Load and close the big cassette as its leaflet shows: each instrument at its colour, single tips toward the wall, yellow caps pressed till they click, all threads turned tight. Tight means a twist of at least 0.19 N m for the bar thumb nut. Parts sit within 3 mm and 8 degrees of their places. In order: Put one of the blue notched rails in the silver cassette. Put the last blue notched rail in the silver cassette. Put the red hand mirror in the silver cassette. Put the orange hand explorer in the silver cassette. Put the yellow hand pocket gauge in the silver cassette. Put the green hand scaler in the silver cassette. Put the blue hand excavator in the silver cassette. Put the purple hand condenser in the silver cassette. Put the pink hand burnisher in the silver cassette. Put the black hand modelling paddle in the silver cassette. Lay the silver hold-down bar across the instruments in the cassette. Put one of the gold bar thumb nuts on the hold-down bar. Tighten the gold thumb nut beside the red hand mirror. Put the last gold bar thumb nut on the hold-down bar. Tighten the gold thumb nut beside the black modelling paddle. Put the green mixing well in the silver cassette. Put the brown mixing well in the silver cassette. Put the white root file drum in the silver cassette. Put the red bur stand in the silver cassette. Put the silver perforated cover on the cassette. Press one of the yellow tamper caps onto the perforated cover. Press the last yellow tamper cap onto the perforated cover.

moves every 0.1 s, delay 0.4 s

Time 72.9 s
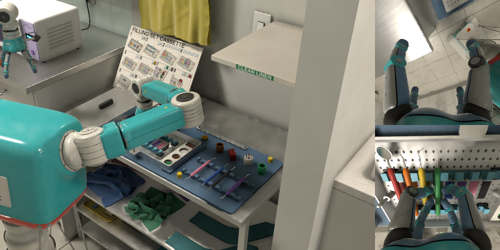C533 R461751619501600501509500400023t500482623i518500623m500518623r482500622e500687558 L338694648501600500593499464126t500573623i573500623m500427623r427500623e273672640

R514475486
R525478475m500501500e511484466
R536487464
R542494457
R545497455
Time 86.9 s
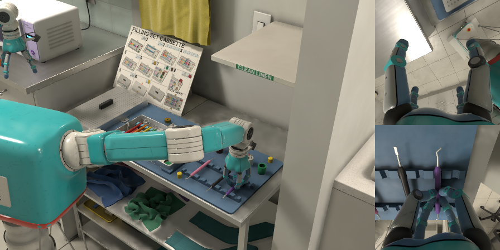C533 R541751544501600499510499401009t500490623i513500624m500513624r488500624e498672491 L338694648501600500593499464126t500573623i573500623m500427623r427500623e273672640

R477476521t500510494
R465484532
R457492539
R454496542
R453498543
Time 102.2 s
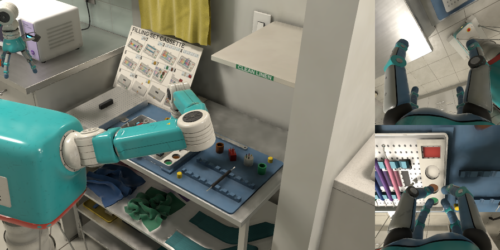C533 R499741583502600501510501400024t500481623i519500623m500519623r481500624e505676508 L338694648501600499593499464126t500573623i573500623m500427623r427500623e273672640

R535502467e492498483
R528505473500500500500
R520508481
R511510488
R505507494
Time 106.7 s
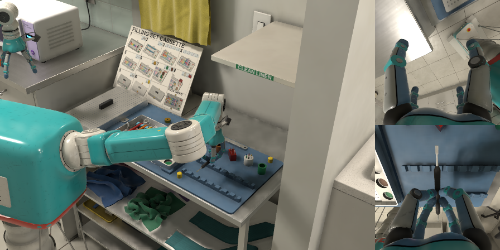C533 R517737566500600499510499400010t500489622i513500622m500513623r489500622e500672496 L338694648501600500593499464126t500573623i573500623m500427623r427500623e273672640

R459500540e508507546
R460501539e505507547
R463505535e502508545
R471512527t500508496i485501492m501484491r514501492
R480517518
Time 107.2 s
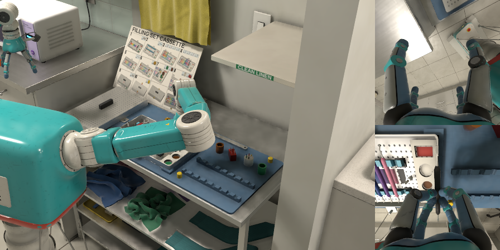C533 R493737589500600499510499400010t500489622i513500622m500513622r489500622e507677518 L338694648501600500593499464126t500573623i573500623m500427623r427500623e273672640

R490517508
R497513502
R499507499
Ri485501491m501484491r514501492
Ri485501491m501484491r514501492
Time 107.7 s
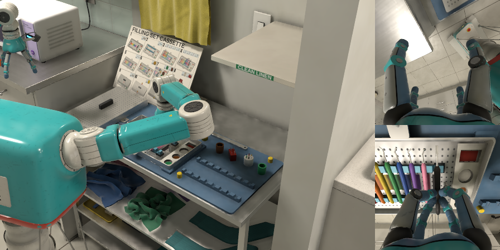C533 R480744602500600499510499400010t500489622i513500622m500513622r489500622e507682535 L338694648501600500593499464126t500573623i573500623m500427623r427500623e273672640

Ri485501491m501484491r514501492
R500499500i485501491m501484491r514501492
R500503500501500499500i485501491m501484491r514501492
R501507500501501499500i485502491m501484491r514502492
R501508499i485502491m501484491r514502492
R500507499i485502491m501484491r514502492
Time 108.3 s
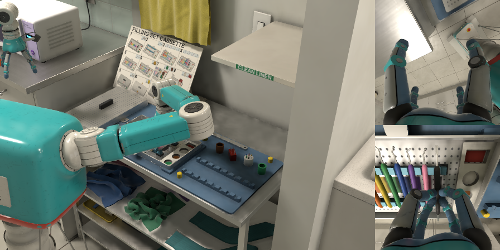C533 R479746602500600500510500400010t500489622i513500622m500513622r489500622e507682536 L338694648501600500593499464126t500573623i573500623m500427623r427500623e273672640

R499505499i485502491m501484491r514502492
R499503500i485502491m501484491r514502492
Ri485502491m501484491r514502492
R500499499i485502491m501484491r514502492
Rt500507496i485502491m501484490r514502492
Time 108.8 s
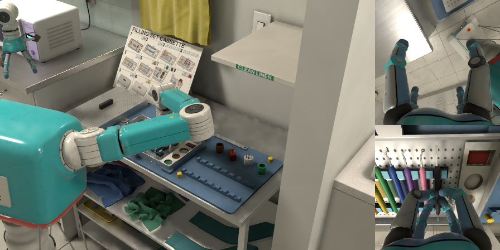C533 R480751602501600500509500400010t500489622i513500622m500513622r489500622e507684536 L338694648501600500593499464126t500573623i573500623m500427623r427500623e273672640

Ri485502491m501484490r514502492
Rt500506497i488502493m501488493r511502494
Rt500502499i496501498m500496498r504501498
Rt500499500i501500500m500501500r499500500
Rt500498500i502500500m500502500r498500500
Rt500497500i503500500m500503500r496500500
Rt500497500i504500500m500504500r496500500
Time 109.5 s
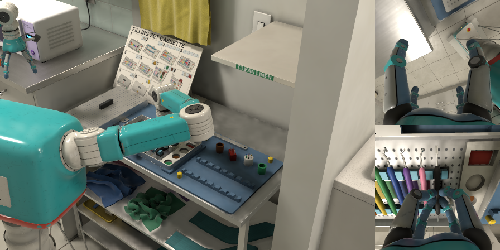C533 R480751602501600500509500400011t500489622i513500622m500513622r488500622e507684536 L338694648501600500593499464126t500573623i573500623m500427623r427500623e273672640

Rt500497500
Ri502500500m500501500r497500500
Rt500498500m500501500
hold
Rt500498501i501500501r499500501
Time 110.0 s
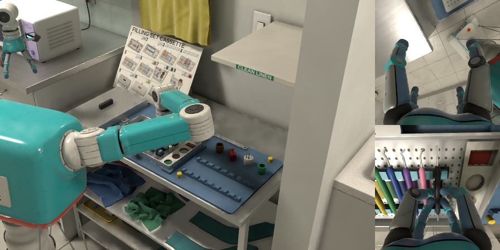C533 R480751602501600500509500400020t500484622i517500623m500518623r484500623e507684536 L338694648501600500593499464126t500573623i573500623m500427623r427500623e273672640

hold
R500498499
R500492499
R500485500
R504478501
R510475503
R526481508
R542490513
R551496515500499500500
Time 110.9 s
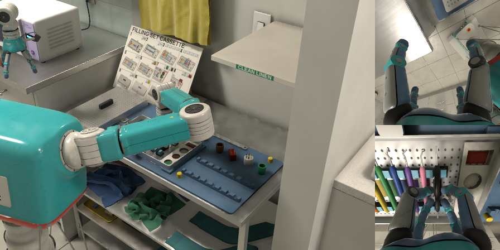C533 R480747602501600500509500400023t500482623i519500624m500518623r482500623e507682535 L338694648501600500593499464126t500573623i573500623m500427623r427500623e273672640

R554498516
R554498517e498504515
R554499516e497505520
R551500516500499499500e495506523
R547504514
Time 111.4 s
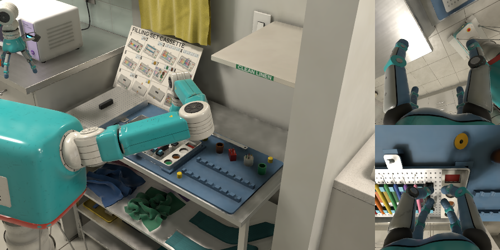C533 R500741609501600500510500400023t500482623i519500624m500518623r482500623e507683537 L338694648501600500593499464126t500573623i573500623m500427623r427500623e273672640

R538508512
R528512508
R516513505
R507511502
R503506500
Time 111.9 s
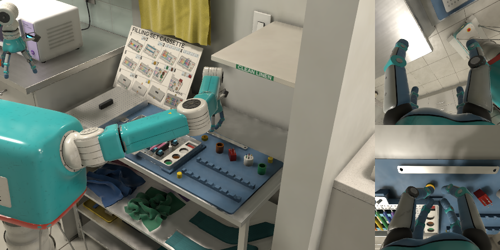C533 R527742617500600499511499401023t500482623i519500624m500518623r482500623e504687550 L338694648501600500593499464126t500573623i573500623m500427623r427500623e273673640

hold
hold
hold
R499500499t500492500i508500500m500508501r492500500
R499502499
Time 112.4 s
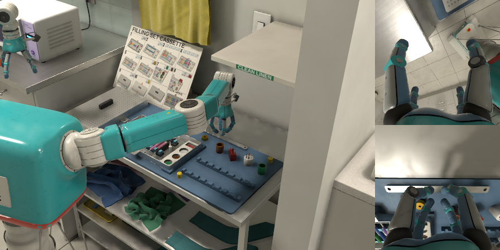C533 R534748619501600499511499401023t500482623i519500624m500518623r482500623e503690553 L338694648501600500593499464126t500573623i573500623m500427623r427500623e273672640

R499505499500500501500r493500500
R499507500
R499508500t500499500
R499509499
R500508499
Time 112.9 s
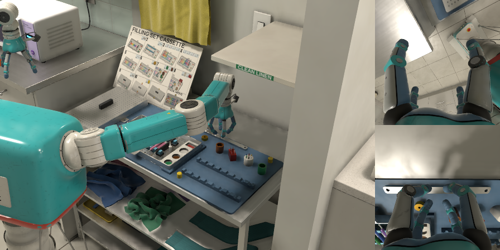C533 R533750619500600499511499401037t500474623i525500623m500525624r475500623e503691553 L338694648501600500593499464126t500573623i573500623m500427623r427500623e273672640

R500506499500501500500
hold
hold
Rt500503500i497500500m500497500r503500500
Rt500505500i494500500m500494500r506500500
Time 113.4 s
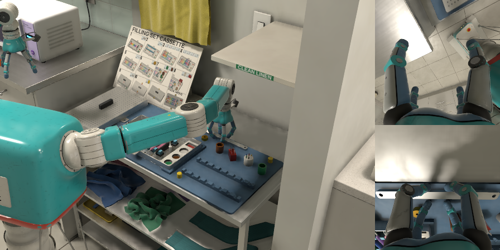C533 R533755619500600499510499401039t500474623i526500623m500526624r474500623e503693554 L338694648501600500593499464126t500573623i573500623m500427623r427500623e273673640

Rt500505500
Rt500505500i494500500m500494500r506500500
Rt500505500i494500500m500494500r506500500
Rt500501500i496500500m500494500r501500500
Rt500508496i487500494m500487494r513500494
Rt500518490i474500484m500474484r526500484
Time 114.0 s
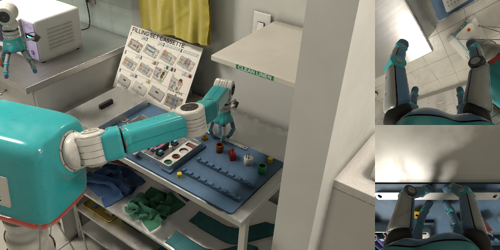C533 R533755619500600499510499400029t500479623i522500624m500521624r479500624e503693554 L338694648501600500593499464126t500573623i573500623m500427623r427500623e273673640

Rt500526483i465500473m500464472r536500473
R499492500m500466474
R499484500t500524485i466500475r534500475
R494473499
R485466498
R467469497
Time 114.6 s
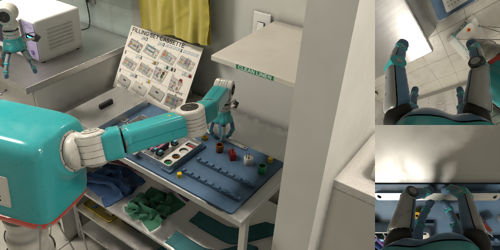C533 R533755619500600499510499400022t500482622i518500623m500518623r482500622e503693554 L338694648500600499593499464126t500573623i573500623m500427623r427500623e273673640

R450478497
R440488496
R436495496
R435498496
R435499496e498495504
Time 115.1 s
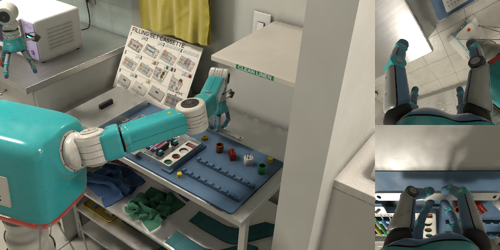C533 R523742619500600499510499400022t500482622i518500623m500518623r482500622e504686547 L338694648500600500593499464126t500573623i573500623m500427623r427500623e273672640

R436499497e496495510
R438499497e494497516
R446500497e494498516
R456501497500499500500
R469503498
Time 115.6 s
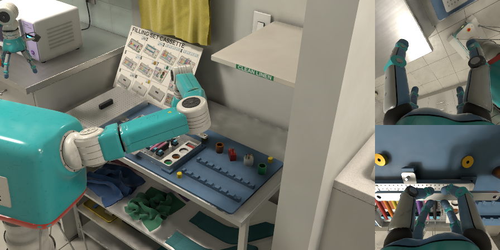C533 R488740617501600500510500400022t500482622i518500623m500518623r482500622e504682547 L338694648501600499593499464126t500573623i573500623m500427623r427500623e273672640

R480505499
R490503499
hold
Rt500522486
hold
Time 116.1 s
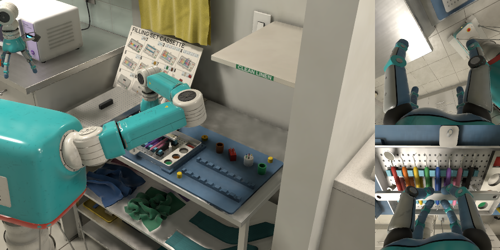C533 R464741616501600500511500401022t500482622i518500623m500518623r482500622e501683554 L338694648501600500593499464126t500573623i573500623m500427623r427500623e273672640

hold
R500498499498501501500
R500499499496501503500
R500500500
R500501499
R500502499
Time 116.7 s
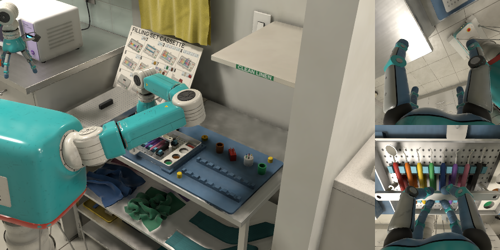C533 R463742616500600500510500401022t500482622i518500623m500518623r482500622e501683555 L338694648501600500593499464126t500573623i573500623m500427623r427500623e273672640

R500502499
R500502500
R500502500
R500501499
hold
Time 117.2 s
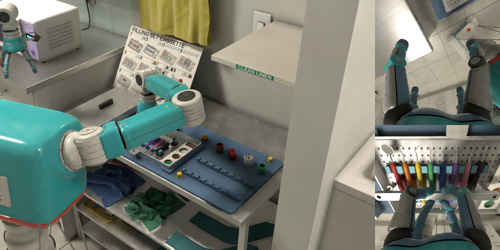C533 R463744616498600496510497401022t500482622i518500623m500518623r482500622e501684555 L338694648501600500593499464126t500573623i573500623m500427623r427500623e273672640

hold
R499502499
R499506499
R500507499
R500505499
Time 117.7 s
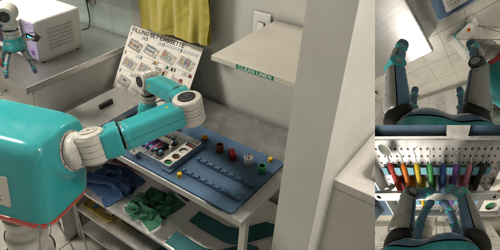C533 R463745616498600497510497401022t500482622i518500623m500518623r482500622e501684555 L338694648501600500593499464126t500573623i573500623m500427623r427500623e273672640

R500503500
R499501500
hold
hold
R500498499
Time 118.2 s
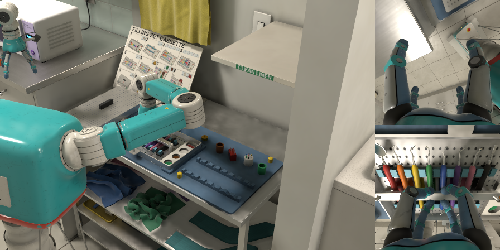C533 R463749616498600496510497401022t500482622i518500623m500518623r482500622e501686556 L338694648501600500593499464126t500573623i573500623m500427623r427500623e273672640

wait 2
Rt500517491i473500483m500472482r527500483
Rt500506497i490500495m500489495r510500495
Rt500499500i501500500m500501500r499500500
Rt500498500i502500500m500502500r498500500
Rt500498500i503500500m500503500r497500500
Rt500497500i503500500m500503500r497500500
hold
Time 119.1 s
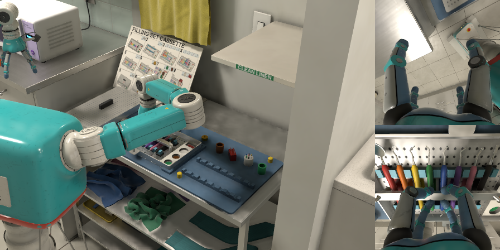C533 R463749616498600496510497401024t500481622i519500623m500518623r482500623e501686556 L338694648501600500593499464126t500573623i573500623m500427623r427500623e273672640

hold
Ri501500500m500502500r498500500
Ri501500500
Rt500499501i501500500
Ri501500500m500501500
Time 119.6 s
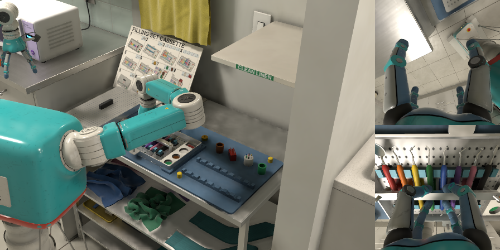C533 R463749616498600497510497401035t500476623i524500623m500524623r476500623e501686556 L338694648501600500593499464126t500573623i573500623m500427623r427500623e273672640

hold
Rt500499500
R500498499
R500492499500499500500
R501485502500497500500
R506484512500487500500
R511489522501475500500
R514494529501464499500
R515496531502458499500
R515497531502455500500
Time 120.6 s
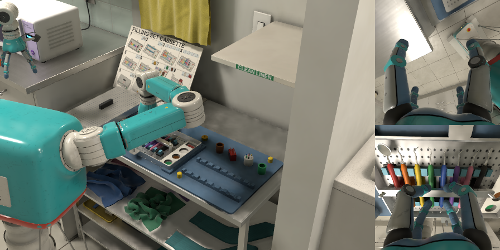C533 R464744618498600496519497402036t500475623i524500623m500524623r476500623e500685557 L338694648501600500593499464126t500573623i573500623m500427623r427500623e273672640

R516498530502453500500
R516500530502453500500e487502520
R515501529501456500500e486504519
R513502527501462500500e485506520
R512506523501469500500
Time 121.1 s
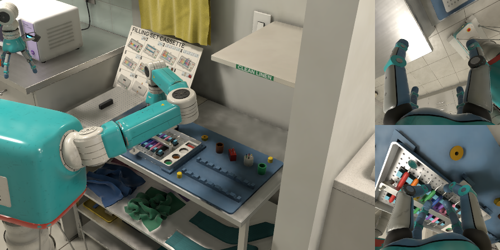C533 R472743635501600498582498443036t500475623i524500623m500524623r476500623e495688567 L338694648501600500593499464126t500573623i573500623m500427623r427500623e273672640

R508508516502478500500
R504509508501486500500
R502505503501493500500
hold
hold
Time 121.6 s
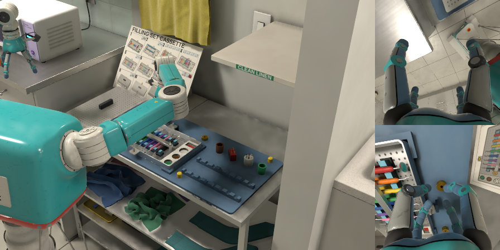C533 R479746649501600499600499504036t500475623i524500623m500524623r476500623e488691577 L338694648501600500593499464126t500573623i573500623m500427623r427500623e273672640

R500498499500500500500
hold
hold
R499503499
R498508499500500499500
R499510499
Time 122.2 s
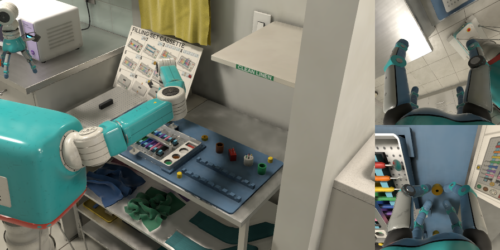C533 R480748650501600500599500510036t500475623i524500623m500524623r476500623e487692577 L338694648501600500593499464126t500573623i573500623m500427623r427500623e273672640

R500509499
R500507499
R499504499
hold
R500499499
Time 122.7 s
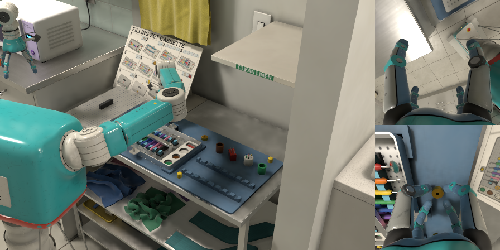C533 R479752649501600500599499510036t500475623i524500623m500524623r476500623e487694577 L338694648501600499593499464126t500573623i573500623m500427623r427500623e273672640

hold
hold
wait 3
R500498499
hold
hold
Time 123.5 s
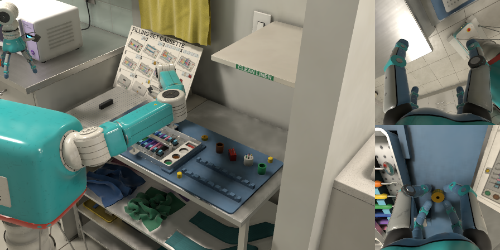C533 R479754649501600500599499510036t500475623i524500623m500524623r476500623e487695577 L338694648501600500593499464126t500573623i573500623m500427623r427500623e273672640

Rt500504500i496500500m500495500r504500500
Rt500505500i495500500m500494500r505500500
Rt500505500i495500500m500494500r505500500
Rt500505500i495500500m500494500r505500500
Rt500505500i495500500m500494500r505500500
Rt500505500i495500500m500494499r505500500
Rt500500499i499500500m500499499r503500500
Rt500505498i493500497m500491496r507500497
Rt500509495i487500493m500485492r513500493
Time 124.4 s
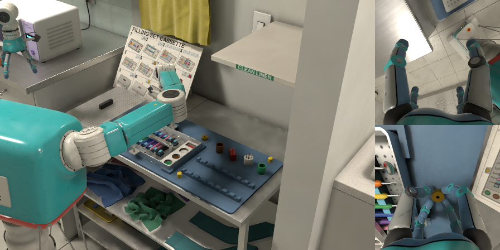C533 R479754649501600500599499510023t500482623i519500623m500518624r482500623e487695577 L338694648501600500593499464126t500573623i573500623m500427623r427500623e273672640

Rt500513494i482500490m500481490r517500490
R500497499t500512494i483500491r516500491
R500491499
R499483499500498500500r515500492
R495476498500489500500
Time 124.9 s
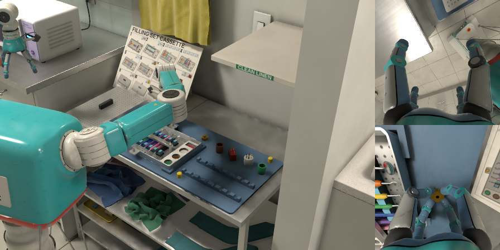C533 R479754649501600500599499510019t500484623i517500623m500516623r484500623e487695577 L338694648501600500593499464126t500573623i573500623m500427623r427500623e273672640

R490472495500478500500
R481473491500468500500
R473479488500462500500
R469486487500459500500
R467492486500457500500
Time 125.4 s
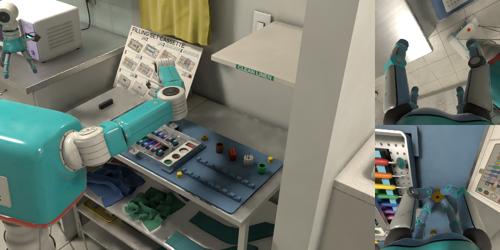C533 R477745648501600500596499527019t500484623i517500623m500516623r484500623e488690576 L338694648501600499593499464126t500573623i573500623m500427623r427500623e273672640

R467496485500456500500
R467498485499456500500
R468500485499458500500
R468500486500461501500
R470500487500467501500
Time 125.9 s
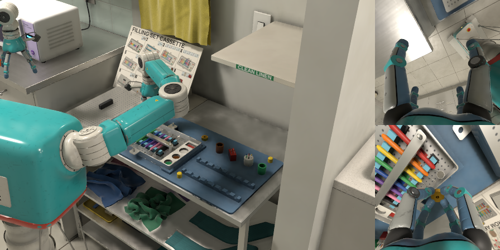C533 R461738642501600501549499587019t500484623i517500623m500516623r484500623e489687574 L338694648501600499593499464126t500573623i573500623m500427623r427500623e273672640

R474501489500474500500e496499504
R480504492500481500500e497499503
R487504494499488500500
R494503497499494500500
hold
